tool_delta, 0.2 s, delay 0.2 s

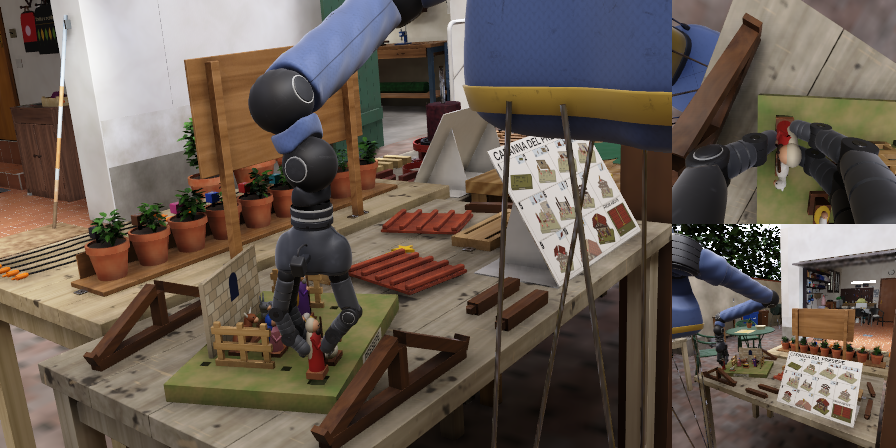R -69 458 1036, -6 100 2, -95 -6 30, 8, tips 0 -17 176, 15 15 178, -15 13 178. Base. Camera 554, -2 26 96, 100 9 0

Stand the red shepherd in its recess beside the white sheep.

R499500505500500501492t500514494i500490496m500490496 B500500500
